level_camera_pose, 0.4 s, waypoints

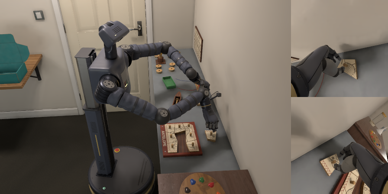R 345 1123 1243, 0 100 0, 36 0 -93, 15, tips 15 26 125, 15 68 125, 7 43 74, -10 40 66, -21 39 60. L 359 1123 1607, 0 100 0, -90 0 -44, 14, tips 15 -26 124, 15 -67 125, 7 -44 74, -10 -40 66, -21 -39 60. Base. Camera 1976, -3 57 82, 100 5 0
R586781561500600500536500407015t500500500i500500500m500500500r500500500l500500500 L590781652500600500410500456014t500500500i500500500m500500500r500500500l500500500 B500500500

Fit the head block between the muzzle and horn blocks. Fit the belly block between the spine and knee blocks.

R586789561500600500536500407008t500504500i500495500r500501500l501500500 L590789652500600500410500456010t500497500i500503500r500500499l501500500
